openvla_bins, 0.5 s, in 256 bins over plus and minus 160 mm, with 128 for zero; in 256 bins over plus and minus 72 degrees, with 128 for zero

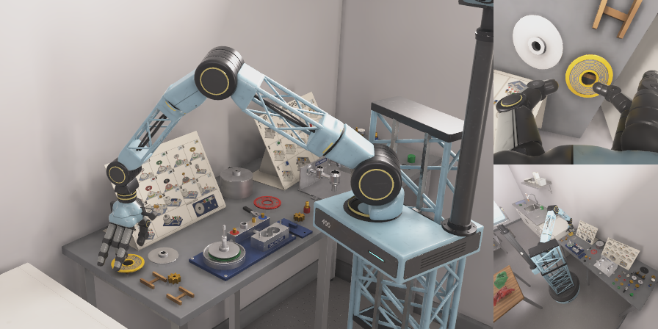R -362 264 2208, 2 90 43, -46 39 -80, 61, tips 0 -43 168, 30 119 162, 0 41 170, -30 119 162. Base. Camera 1209, 1 -91 -41

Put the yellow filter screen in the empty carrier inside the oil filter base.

119 122 103 126 134 133 167 128 114 129 128 130 127 128 142 131 128 128 128 128 128 128
